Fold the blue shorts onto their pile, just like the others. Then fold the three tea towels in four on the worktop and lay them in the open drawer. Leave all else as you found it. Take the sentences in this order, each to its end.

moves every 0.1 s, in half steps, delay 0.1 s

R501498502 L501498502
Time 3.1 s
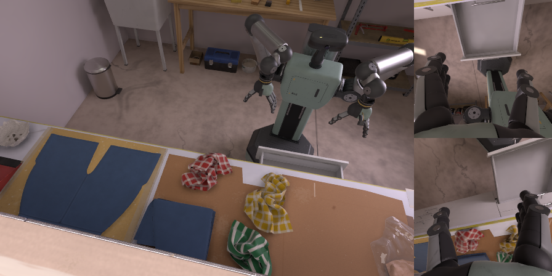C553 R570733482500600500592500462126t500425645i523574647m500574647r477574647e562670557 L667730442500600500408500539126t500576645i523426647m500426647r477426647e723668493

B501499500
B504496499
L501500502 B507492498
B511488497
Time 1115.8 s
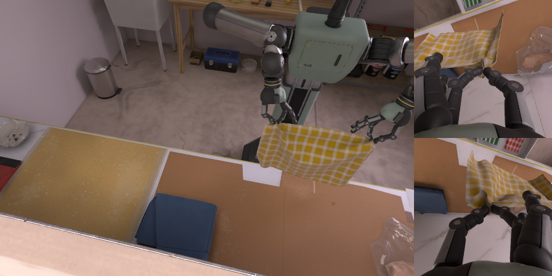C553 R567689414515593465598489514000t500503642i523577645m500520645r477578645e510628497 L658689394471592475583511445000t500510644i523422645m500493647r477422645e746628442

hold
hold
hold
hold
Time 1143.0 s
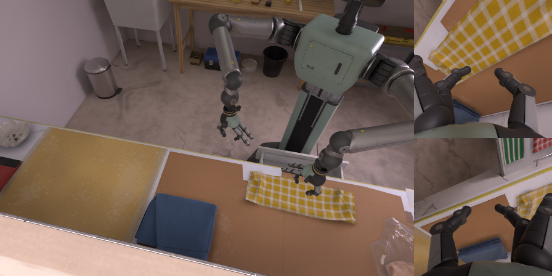C553 R531748441507599487588487454044t500468645i523603629m500530647r477602629e517650519 L604748374489599502557508419044t500531645i523398629m500470646r477398629e682652377

R512498497t500492500m500508500 L502498499498506501500t500509500m500492500
R513498496500498500500t500489500m500511500 L502498499498508501500t500511500m500490500
R513498494 L504498499500510500500t500508500
R515498494499498502500 L504498499500512500500
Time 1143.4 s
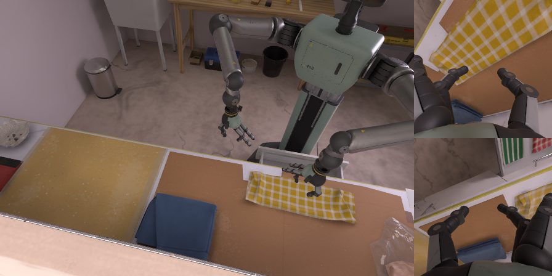C553 R533748440507599487588487454057t500462645i523603629m500537647r477602629e517650518 L604748373489599502554508416058t500539645i523398629m500463646r477398629e683652377

R519498492499498502500 L503498497498514499500
R522498491 L503498497498514499500
R524498489498498501500 L503498497498516501500
R524498489498496501500 L503500497498518501500
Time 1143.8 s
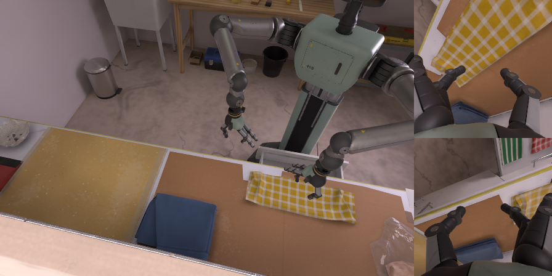C553 R536748437507599487589488455067t500457645i523603629m500542647r477602629e518649515 L605747372490599502545507411067t500543645i523398629m500459646r477398629e682652377

R526498488499496502500 L505498496498518499500
R529498485499496502500 L503498497498520499500
R533498484 L505498496498522501500
R533498484498496501500 L505498494498524501500
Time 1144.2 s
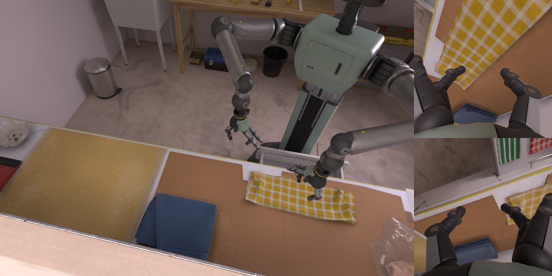C553 R542748434506599486590489458067t500457645i523603629m500542647r477602629e519650511 L605748371491600502532505405067t500543645i523398629m500459646r477398629e682651378

R533498484499496502500 L505498494498524499500
R533498484499496502500e514496469 L503498495498524499500
R535498484e517492466 L503498495498524499500
R534498482498496501500e516498468 L505498496498524499500
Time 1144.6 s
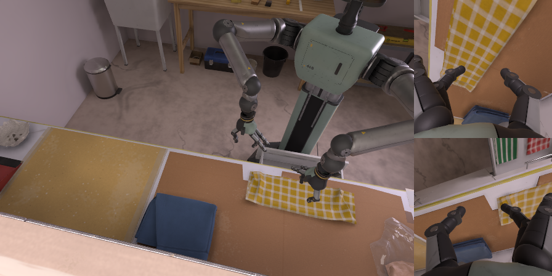C553 R549748430505599485591490461067t500457645i523603629m500542647r477602629e521649506 L606748369491600503514504401067t500543645i523398629m500459646r477398629e682650378

R534498482499496502500 L505498496498524501500
R535498484499496502500 L505498496498524501500e490492503
R535498484498496501500 L505498494496524499500
R533500484498496501500 L503498495496524499500
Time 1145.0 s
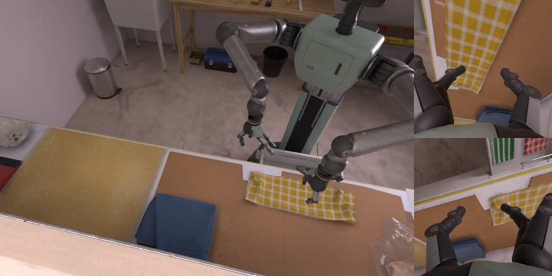C553 R556747426504599485593491463067t500457645i523603629m500542647r477602629e524648500 L607748368492600503495502400067t500543645i523398629m500459646r477398629e681649378

R533500484499496502500 L501498498498524501500
R535498484499496502500 L503498497500524500500
R537498483499496502500 L505498496500526500500
R537500483496496501500 L503500497500526500500
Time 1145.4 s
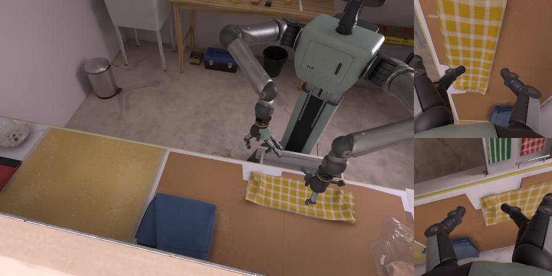C553 R564748422503599484594492466067t500457645i523603629m500542647r477602629e528649493 L607748366493600502477501403067t500543645i523398629m500459646r477398629e681647379

R535500484496498501500 L503500497500524500500
R535502485497498503500 L503500497500524500500
R537502485499496502500 L503500495501524502500
R539504482498496501500e525500470 L503502495501524502500
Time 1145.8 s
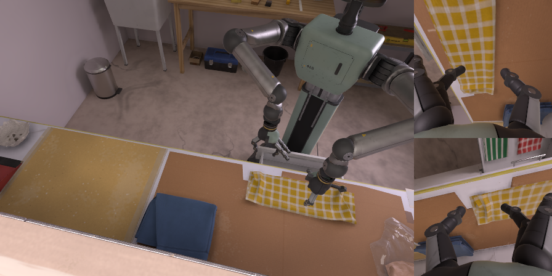C553 R572748417502598482595492468067t500457645i523603629m500542647r477602629e532649487 L608748365493600504458501409067t500543645i523398629m500459646r477398629e680647379

R539504482496496501500 L503502495501524502500e495514497
R533504486497496503500 L503502497500522500500
R521502492 L502502499500514500500
hold
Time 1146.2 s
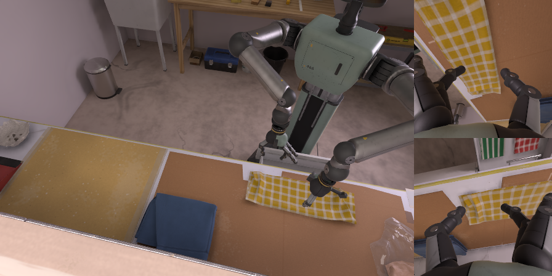C553 R580749413501598481596493472067t500457645i523603629m500542647r477602629e537649481 L608749363493600506443501418067t500543645i523398629m500459646r477398629e680648378

hold
hold
R501498504
hold
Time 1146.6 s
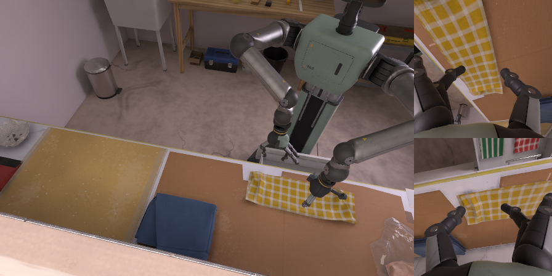C553 R581749413501598480596494472067t500457645i523603629m500542647r477602629e538650480 L608749363493600506441501419067t500543645i523398629m500459646r477398629e680648378

hold
L499496504
L499496504
hold
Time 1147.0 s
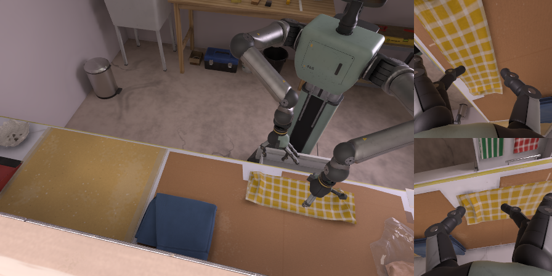C553 R581749413501598480596494472067t500457645i523603629m500542647r477602629e538650480 L608749363493600506441501419067t500543645i523398629m500459646r477398629e680648378

hold
R515502494498498501500 L502502499500510500500
R531504487 L503504497500520500500
R539506482499498502500 L503504497500524500500
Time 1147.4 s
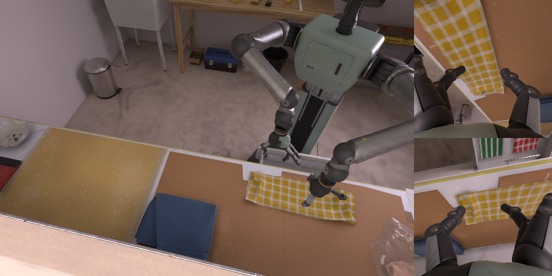C553 R584750411501598480596493473067t500457645i523603629m500542647r477602629e540650478 L609750363494600507435501424067t500543645i523398629m500459646r477398629e680648378

R537506483497496503500 L501504498501524502500
R535506484 L501504498501524502500e493512498
R535506484496496501500 L502506499500526500500e494522495
R533508484497496503500 L502506499500526500500
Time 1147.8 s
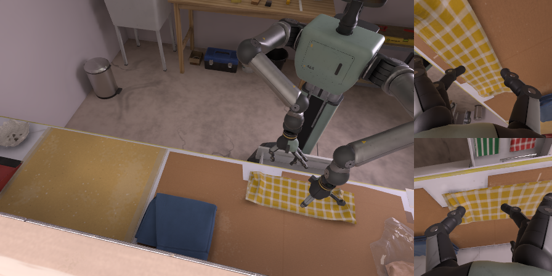C553 R591752407500598479597495475067t500457645i523603629m500542647r477602629e544652474 L609751362494600508423501436067t500543645i523398629m500459646r477398629e679649378

R531510487 L502506499501524502500
R531508487496498501500 L502504499501524502500
R531506487496496501500 L502506499500524500500
R529508485499496502500 L502506501500524500500
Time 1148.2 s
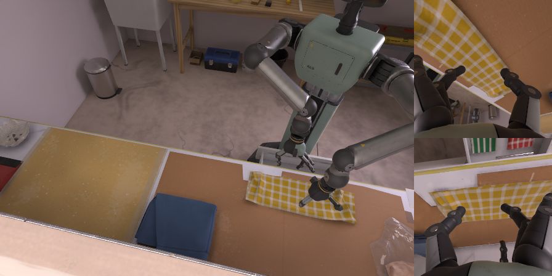C553 R598754403499597477597496477067t500457645i523603629m500542647r477602629e550653469 L610753361495599510413500451067t500543645i523398629m500459646r477398629e678651378

R525508486499498502500 L501506502500524500500
R525510486 L501508502500524500500e491516498
R526510488498498501500e528504483 L501510504501524502500
R524512489e528506483 L503514503502524501500
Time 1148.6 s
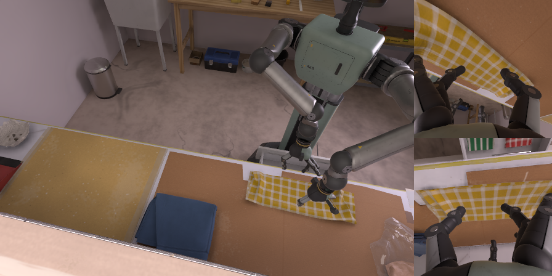C553 R605757399498597476598497479067t500457645i523603629m500542647r477602629e558655463 L610755361497599511404500471067t500543645i523398629m500459646r477398629e677653378

R525512486499500502500 L502514501502526499500
R523514487 L501514504500524500500
R520514490501500502500 L501516504500524500500e487516500
R518514491 L501516504500522500500e485528498
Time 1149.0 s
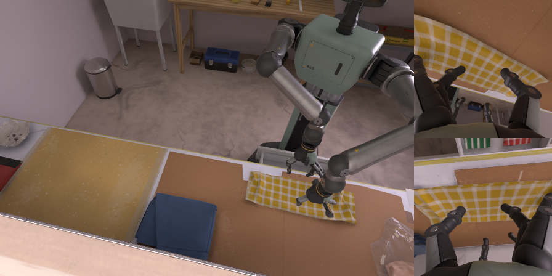C553 R609759396497597476598498479067t500457645i523603629m500542647r477602629e563657461 L610758361499599512401500487067t500543645i523398629m500459646r477398629e675653378

R520514490 L501516502502520499500
R518514491 L501516502502520499500
R515514494 L501514504500518500500
R511512495499500502500 L501512504500516500500
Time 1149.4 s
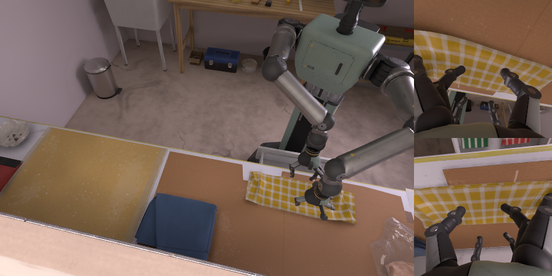C553 R613763393496597476598499479067t500457645i523603629m500542647r477602629e568660458 L610763361501599514400501503067t500543645i523398629m500459646r477398629e672657378

R511510495 L501512504500516500500
R511508495 L501510504500514500500
R509508495500500500500e509524495 L501510504500512500500
R506508498e505526496 L501508504500510500500e494520500
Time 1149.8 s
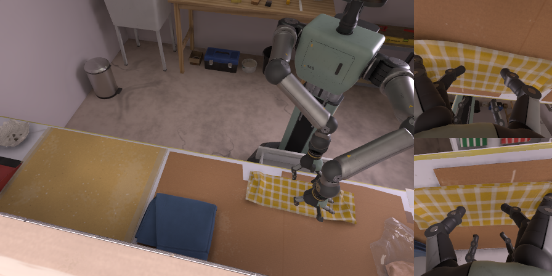C553 R616766392495597476598500479067t500457645i523603629m500542647r477602629e572664456 L611766361503599514401501515067t500543645i523398629m500459646r477398629e670658378

R506506500e505522496 L501506504500508500500e496520499
R504502499 L501504502500506500500e494514500
R504502501 L501504502500504500500e494508500
R502502501 L501502504500502500500
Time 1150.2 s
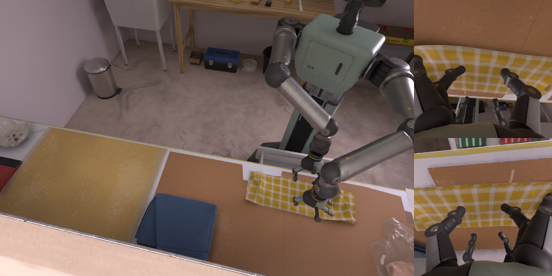C553 R617767391495597476598500479067t500457645i523603629m500542647r477602629e573667456 L611767361503599514402500520067t500543645i523398629m500459646r477398629e670661378

hold
hold
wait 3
R497498505
hold
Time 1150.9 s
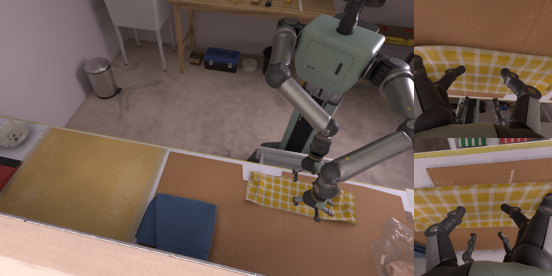C553 R617768391495597476598500479067t500457645i523603629m500542647r477602629e573667456 L611768361503599514402500521067t500543645i523398629m500459646r477398629e670661378

hold
hold
R501502502501500502500 L501502504
R501506504 L501506504
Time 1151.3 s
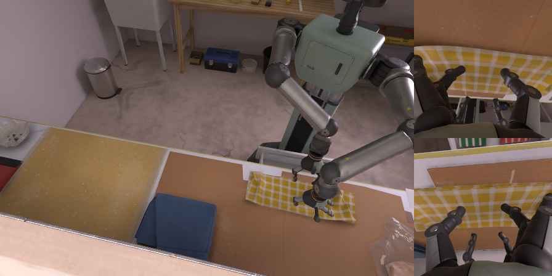C553 R617768391495597476598500479067t500457645i523603629m500542647r477602629e573667456 L611768361503599514402500521067t500543645i523398629m500459646r477398629e670661378

R501512504 L501512502
R499514502e502522499 L499514502e490508501
R499514502501500502500e502528499 L499516504499500498500e484512503
R499514504e506524498 L499514504
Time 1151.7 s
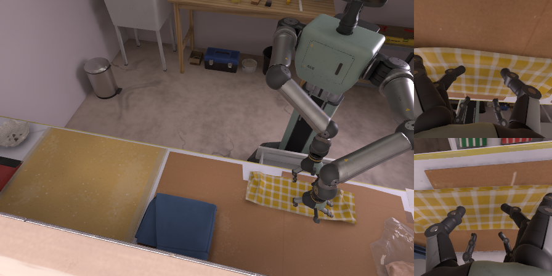C553 R617770391494597477598501479067t500457645i523603629m500542647r477602629e574669456 L611770361503599514402500521067t500543645i523398629m500459646r477398629e669662378

R501516504499500502500e510518497 L499514504
R501516504e508518498 L501514502
R501512504501500502500e504520501 L501512502
R499508502e502518501 L501508502499500498500
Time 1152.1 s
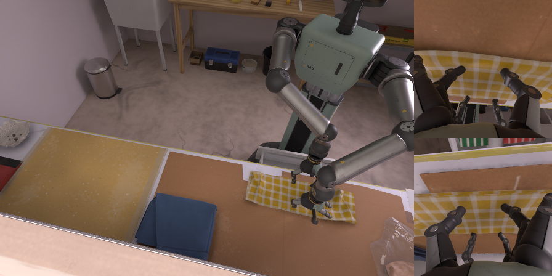C553 R617774391493597477598502479067t500457645i523603629m500542647r477602629e575675456 L611774361504599514402501521067t500543645i523398629m500459646r477398629e667665378

hold
hold
hold
L501498504
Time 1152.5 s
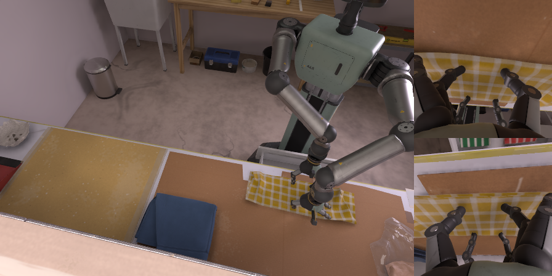C553 R617775391493597477598503479068t500457645i523603629m500542647r477602629e575676456 L611775361505599514402502521067t500543645i523398629m500459646r477398629e666666379

hold
R499502502 L499502504
R499506504 L499504502
R501504504 L501502502
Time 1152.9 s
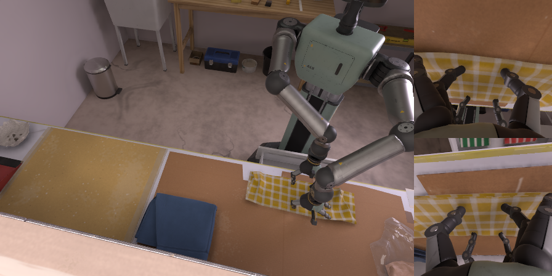C553 R617776391493597477598503479067t500457645i523603629m500542646r477602629e575676456 L611776361505599514402502521067t500543645i523398629m500459646r477398629e666666379

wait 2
Rt500502500m500498500 L501500502t500498500m500502500
Rt500505500m500495500 Lt500495500m500505500
L499500504
Rt500505500m500495500 Lt500495500m500505500
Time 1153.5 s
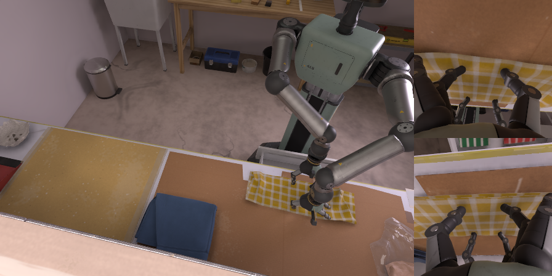C553 R617776391493597477598502479064t500459645i523603629m500541646r477602629e575676456 L611776361505599514402502521063t500542645i523398629m500461646r477398629e666666379

Rt500505500m500495500 Lt500495500m500505500
Rt500505500 Lt500495500m500505500
Rt500505500m500495501 Lt500495500m500505500
Rt500505500 Lt500495500m500505500
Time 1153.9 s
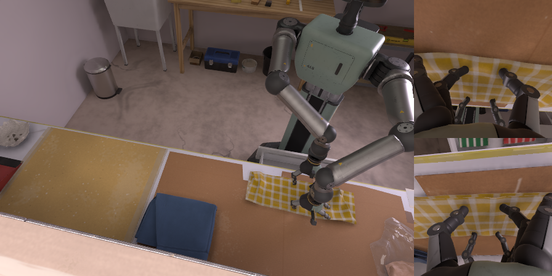C553 R617776391493597477598502479058t500463645i523603629m500539646r477602629e575676456 L610776361504599514402501521056t500539645i523398629m500466646r477398629e666666379

Rt500505500 Lt500495500m500505500
Rt500505500m500495500 Lt500495500m500505500
Rt500505500 Lt500495500m500505500
Rt500505500m500495500 Lt500495500m500505500
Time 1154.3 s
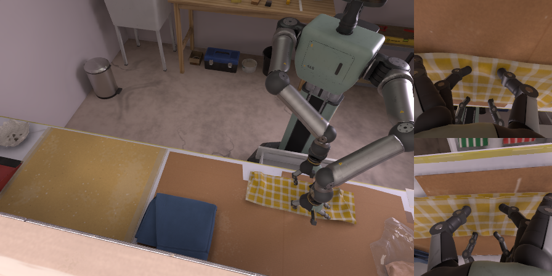C553 R618776391493597477598502479052t500469645i523603629m500538647r477602629e575676456 L610776361504599514402501521047t500536645i523398629m500472646r477398629e666666379

Rt500505500m500495500 Lt500495500m500504500
Rt500505500 Lt500495500m500505500
Rt500505500m500495500 Lt500495500m500504500
Rt500505500m500495500 Lt500494500m500504500
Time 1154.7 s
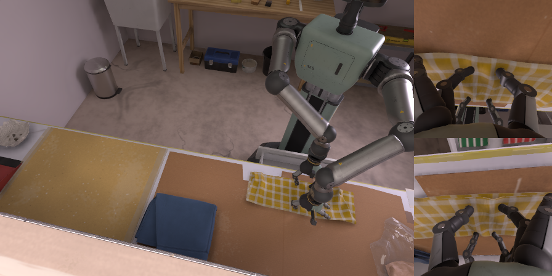C553 R617776391493597477598502479045t500474645i523603629m500536647r477602629e575676456 L610776361504599514402501521039t500533645i523398629m500477646r477398629e666666379

Rt500505500 Lm500504500
Rt500505500m500495500 L502502501t500494499m500504500
Rt500505500 Lt500494499m500504500
Rt500505500m500495500 Lt500494500m500504500
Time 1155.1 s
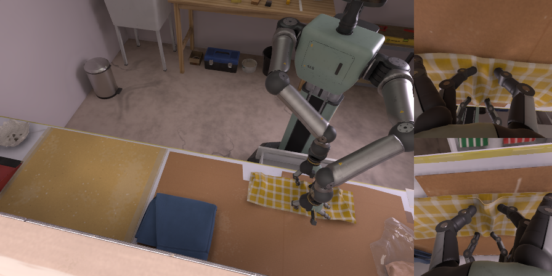C553 R617776391493597477598502479038t500479645i523603629m500535647r477602629e575676456 L610776361504599514402501521031t500530645i523398629m500481646r477398629e666666379

R497502503t500505500m500495500 Lm500504500
Rt500505500 Lt500495500m500505500
Rt500505500m500495500 Lt500495500m500505500
Rt500505500m500495500 Lt500495500m500505500
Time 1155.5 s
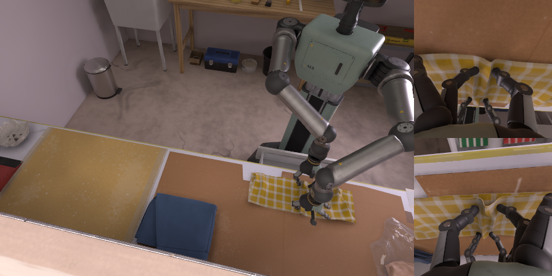C553 R617776391493597477598502479031t500484645i523603629m500533647r477602629e575676456 L610776361504599514402501521022t500526645i523398629m500486646r477398629e666666379

Rt500505500 Lt500495500m500505500
Rt500506500m500495500 Lt500495500m500505500
Rt500506500m500495500 Lt500494500m500505500
Rt500506500m500495500 Lt500494500m500506500
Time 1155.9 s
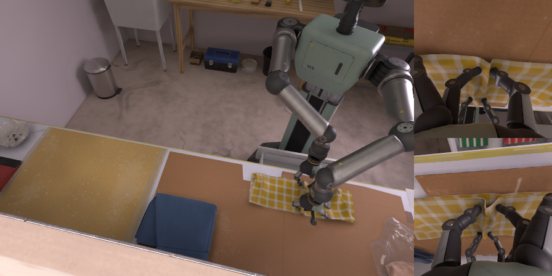C553 R617776391493597477598502479025t500489645i523603629m500532647r477602629e575676456 L610776361504599514402501521014t500522645i523398629m500490647r477398629e666666379

Rt500506500m500495500 Lt500494500m500506500
Rt500506499m500495500 Lt500494499m500505499
Rm500495500 Lt500493500m500502499
Rm500495500 Lt500493497i500500501m500512494r500501501
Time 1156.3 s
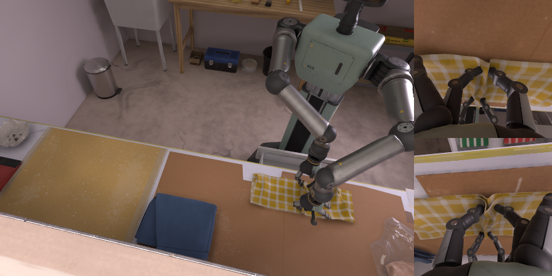C553 R617776391493597477598502479016t500495646i523603629m500528647r477602629e575676456 L611776361505599514402502520008t500518646i523398629m500492648r477398629e666666379

Rm500495500 Lt500484493i500505504m500526486r500505505
Rm500494500 Lt500476488i500506505m500537476r500506505
Lt500477488i500508507m500538474r500506505
Rm500494500 Li500505504m500536475r500506505
